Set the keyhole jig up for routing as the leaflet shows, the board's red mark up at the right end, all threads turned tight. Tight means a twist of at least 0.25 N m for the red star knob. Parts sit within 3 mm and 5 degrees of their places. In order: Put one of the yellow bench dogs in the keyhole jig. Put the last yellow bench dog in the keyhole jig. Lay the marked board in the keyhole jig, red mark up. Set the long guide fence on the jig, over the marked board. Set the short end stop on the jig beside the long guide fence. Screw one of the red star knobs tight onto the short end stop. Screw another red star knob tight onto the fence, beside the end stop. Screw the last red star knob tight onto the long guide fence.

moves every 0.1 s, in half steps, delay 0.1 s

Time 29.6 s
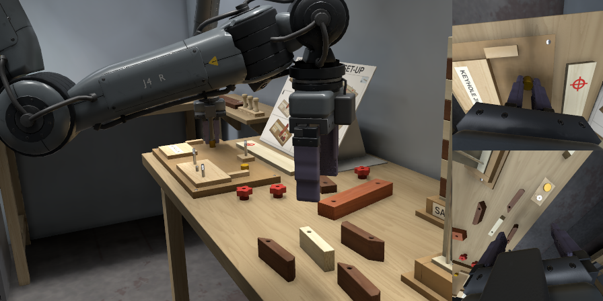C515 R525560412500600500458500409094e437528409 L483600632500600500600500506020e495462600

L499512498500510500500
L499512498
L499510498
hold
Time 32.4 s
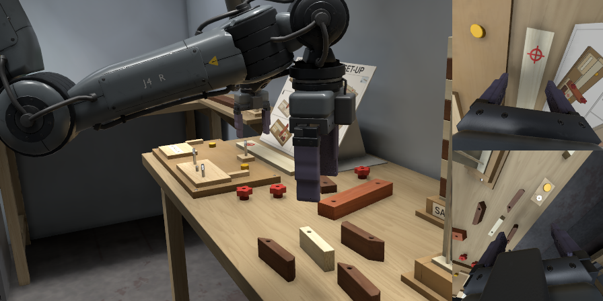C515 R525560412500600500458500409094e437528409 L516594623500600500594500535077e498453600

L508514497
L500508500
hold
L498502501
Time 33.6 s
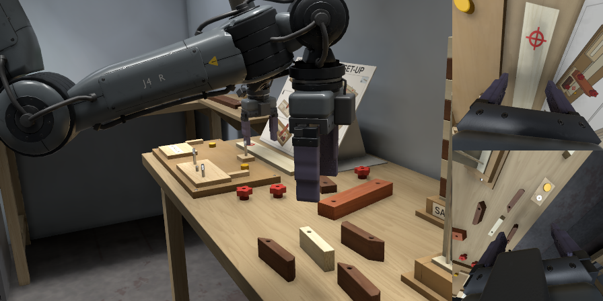C515 R525560412500600500458500409094e437528409 L521597616500600500593500536077e499456599

L523514447
L516526458
L510538471500498500500
L505532485
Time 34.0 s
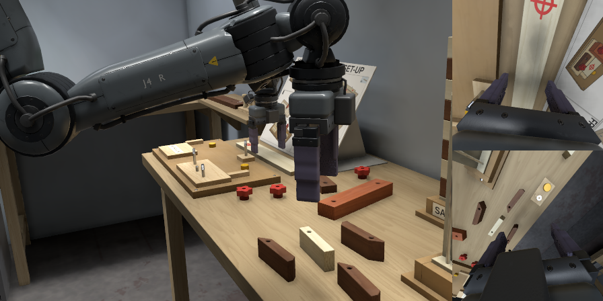C515 R525560412500600500458500409094e437528409 L525602605500600500593500536077e500459598

L500522496
L501512502
L500506500
L500502500
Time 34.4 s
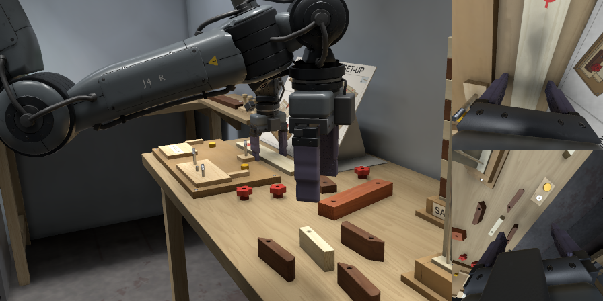C515 R525560412500600500458500409094e437528409 L525606604500600500593500537077e501465596

hold
L500500500500500500460
L500500500500500500460
L500500500500500500460
hold
L500500500500500500460
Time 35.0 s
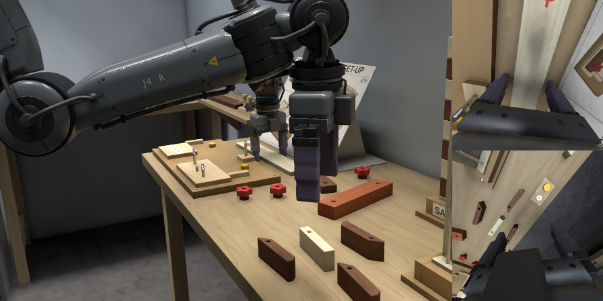C515 R525560412500600500458500409094e437528409 L525606604500600500593500537074e501465596

L500500500500500500460
L500500500500500500490
L500500500500500500490
L500500500500500500490
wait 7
L500482500
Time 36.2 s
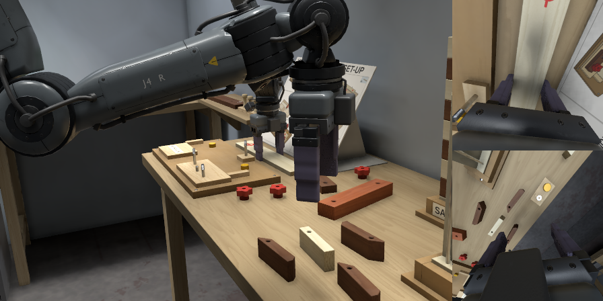C515 R525560412500600500458500409094e437528409 L525606604500600500593500537056e501465596

L500460500
L499434503
L494420500
L487426500
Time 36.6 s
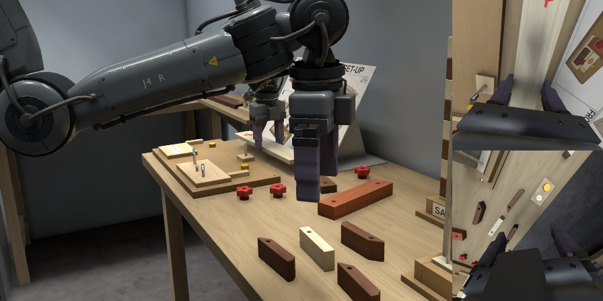C515 R525560412500600500458500409094e437528409 L525596604500600500593499537056e500457598

L485442499
L482460498
L480472499
L476484498
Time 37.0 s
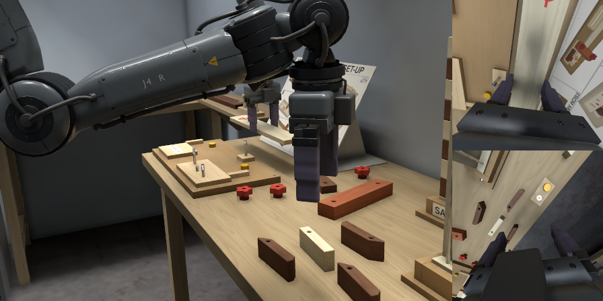C515 R525560412500600500458500409094e437528409 L521584604500600500593500537056e498443600

L471492498500502500500
L470496498500508500500
L471494498500516500500
L471494498499526503500
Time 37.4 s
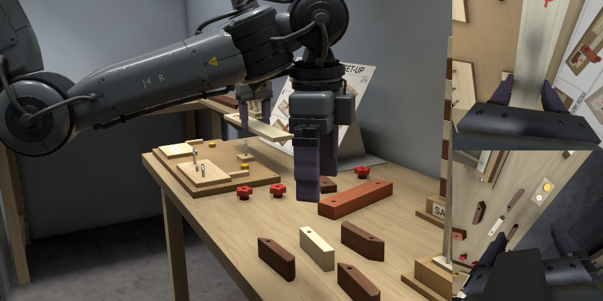C515 R525560412500600500458500409094e437528409 L515582604500600500594500533056e497439600

L471496498499536503500
L470496498498548501500e491496503
L470496498500558500500e492494503
L471496498501568502500
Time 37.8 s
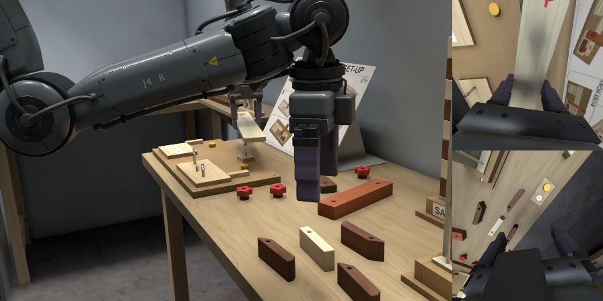C515 R525560412500600500458500409094e437528409 L509581603499600499600501502056e496437600

L471496498501574504500
L471494498500578504500
L470494498499580503500
L470496500501580502500
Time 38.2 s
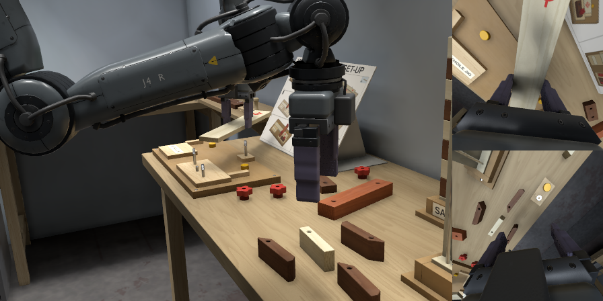C515 R525560412500600500458500409094e437528409 L502581603497600501585503447056e496436600

L470496498501580502500
L470494500503580501500
L472494500503578501500
L472496500503578501500
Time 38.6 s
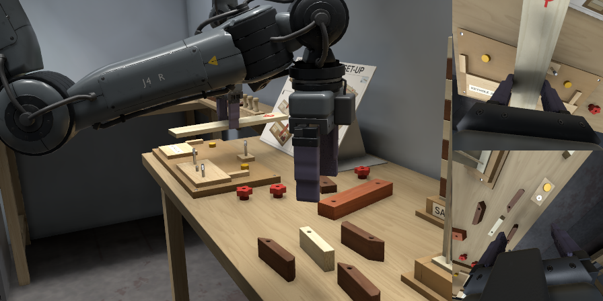C515 R525560412500600500458500409094e437528409 L496580603497600504539505408056e497434599

L471496498503580501500
L472496500503580501500
L472498500503580501500
L474504499503580501500
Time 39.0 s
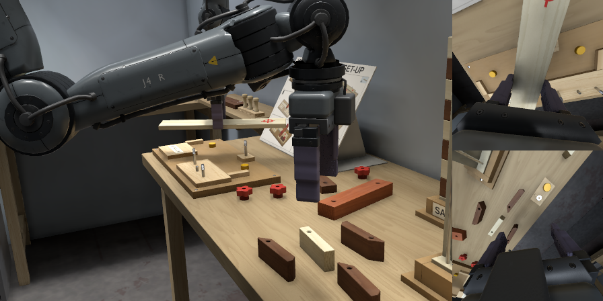C515 R525560412500600500458500409094e437528409 L490579602500600507479507402056e498434599

L476512498503578501500
L482520498502576499500
L489524498502572499500
L493526498502562499500
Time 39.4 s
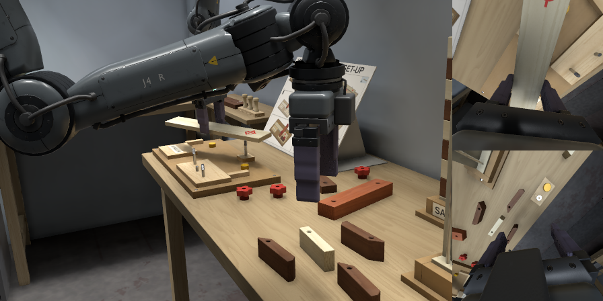C515 R525560412500600500458500409094e437528409 L485582602504600508428508431056e499438599

L496528500501552497500
L496528500501540497500
L496528501502528499500
L500530500500516500500
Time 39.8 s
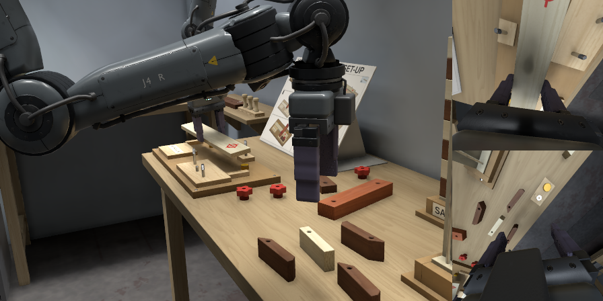C515 R525560412500600500458500409094e437528409 L484588602508599507409510461056e498445600

L500528500500508500500
L500522500
L500516500
L500508500
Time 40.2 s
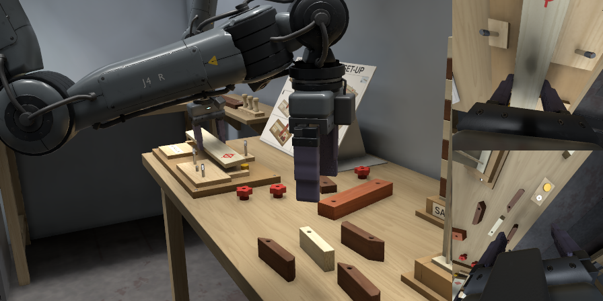C515 R525560412500600500458500409094e437528409 L484594602508599506406510466056e497451600

hold
L500500500
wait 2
L500500500
L502504499
L502508499
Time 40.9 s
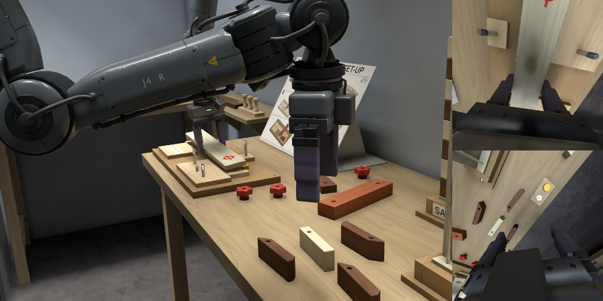C515 R525560412500600500458500409094e437528409 L484595602508599506407510466056e497452600

L500510500
L501508502501502497500
L500508500
L499508498501500497500
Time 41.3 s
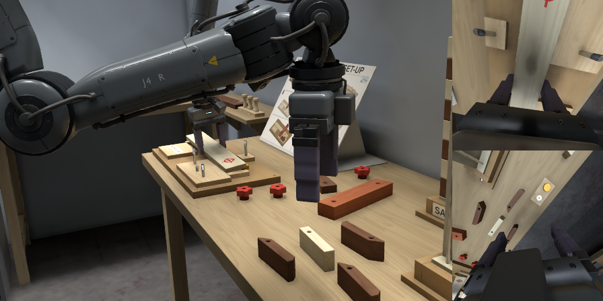C515 R525560412500600500458500409094e437528409 L484597602509599507406511467056e496454600

L500506496
L500502496
L501504497496500500500
L499506498494500500500
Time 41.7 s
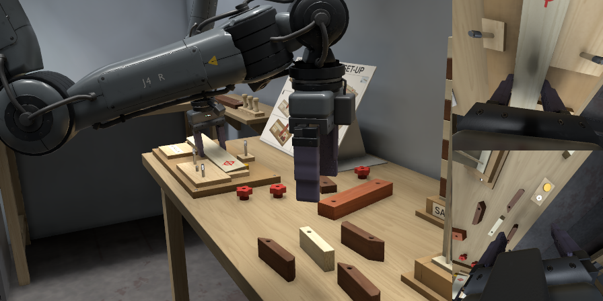C515 R525560412500600500458500409094e437528409 L484599601510599507407512467056e496456600

L497506499494500500500
L497504499496500501500
L497506499496500508500
L497508499496500512500
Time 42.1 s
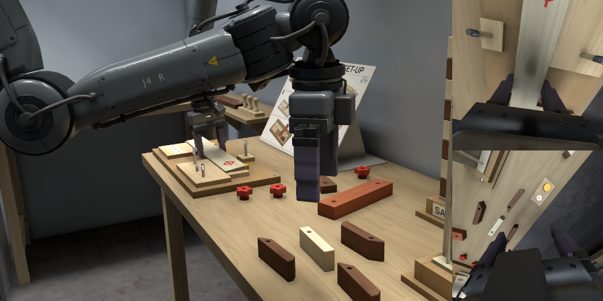C515 R525560412500600500458500409094e437528409 L484600601510599503407511466056e496457600

L497510499496500512500
L498508501497500510500
L498506501498500507500
hold
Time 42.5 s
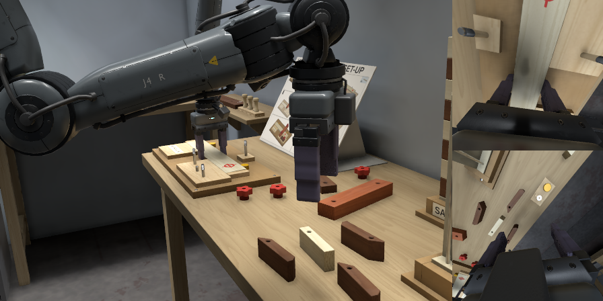C515 R525560412500600500458500409094e437528409 L484602601502600500406502466056e496457600

hold
L500500500500500500500
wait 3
L500500500500500500514
hold
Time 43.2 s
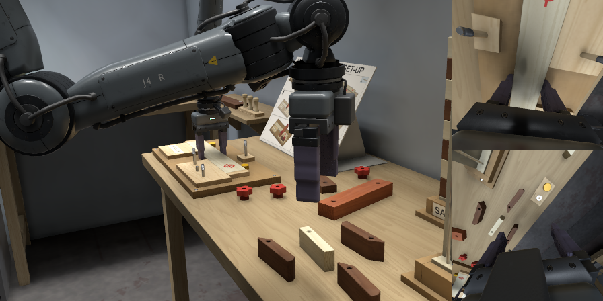C515 R525560412500600500458500409094e437528409 L484602601500600500406500466056e496457600

hold
hold
hold
hold
L500482500500500500497
